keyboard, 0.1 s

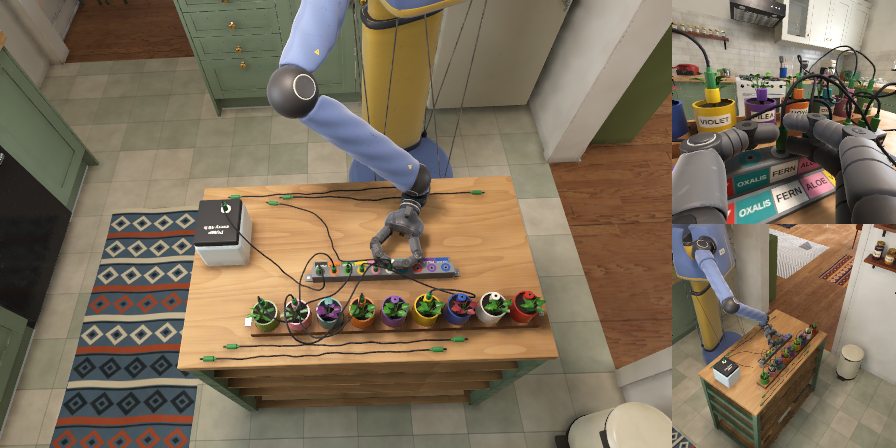R 98 1119 512, -37 3 -93, -93 0 37, 5, tips 0 -17 159, 15 8 161, -15 13 160. Base. Camera 2071, -4 87 50, 100 4 0

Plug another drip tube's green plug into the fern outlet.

> r2 x5
